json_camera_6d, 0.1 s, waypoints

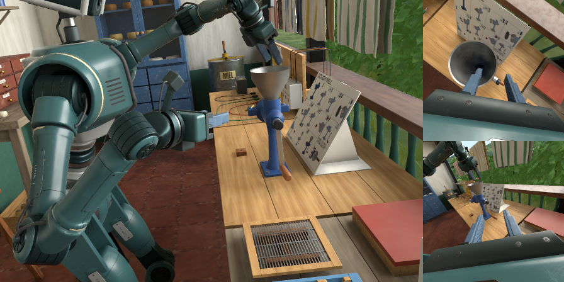R 2 -48 764, 60 -19 78, 80 11 -59, 42. L 182 -247 1144, 51 68 53, 46 31 -83, 50. Base. Camera 560, -11 -94 -33
{"right": {"position": [0.002, -0.048, 0.764], "rotation": [-0.024, -0.975, -0.220, 0.803, 0.112, -0.585], "gripper": 0.042}, "left": {"position": [0.182, -0.247, 1.144], "rotation": [0.730, -0.666, 0.155, 0.459, 0.309, -0.833], "gripper": 0.050}, "base": [0.000, 0.000, 0.000]}

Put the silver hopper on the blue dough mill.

{"right": {"position": [0.002, -0.048, 0.765], "rotation": [-0.024, -0.975, -0.219, 0.803, 0.112, -0.585], "gripper": 0.042}, "left": {"position": [0.137, -0.268, 1.152], "rotation": [0.631, -0.767, 0.115, 0.457, 0.248, -0.854], "gripper": 0.062}, "base": [0.001, 0.000, 0.000]}
